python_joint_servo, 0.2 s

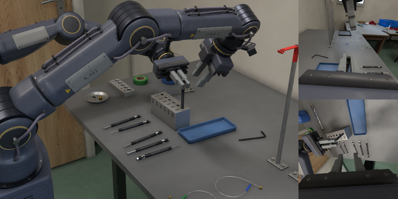R joints 4 55 -7 38 16 97 9, 616 -206 223, -15 52 -84, -31 -84 -46, 30. L joints -4 84 12 29 44 79 74, 643 -110 158, -18 -95 -26, -98 18 0, 9. Torso joints 521. Camera -129 -1014 713, 51 73 -46, 82 -58 -1
right.servo_j([0.068, 0.967, -0.120, 0.664, 0.272, 1.689, 0.161])
right.gripper.move(0.030)
left.servo_j([-0.069, 1.467, 0.210, 0.508, 0.769, 1.380, 1.298])
left.gripper.move(0.009)
torso.move(0.521)

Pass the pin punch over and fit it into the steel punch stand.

left.servo_j([-0.067, 1.478, 0.210, 0.504, 0.769, 1.379, 1.290])
left.gripper.move(0.000)
